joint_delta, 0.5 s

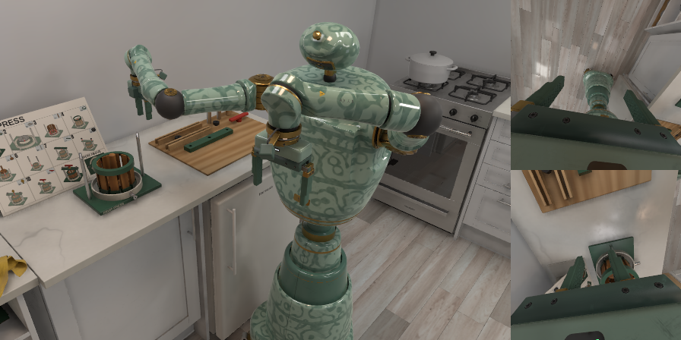R joints 95 21 77 96 42 129 22, 228 -645 233, 1 0 -100, 10 100 0, 44. L joints 130 23 -107 73 163 -121 89, 505 145 379, 0 0 -100, 0 -100 0, 110. Torso joints 395. Base. Camera 1154 562 894, -68 -51 -52, -61 79 2

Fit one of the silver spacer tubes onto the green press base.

R565641494530489426359500 B500500500
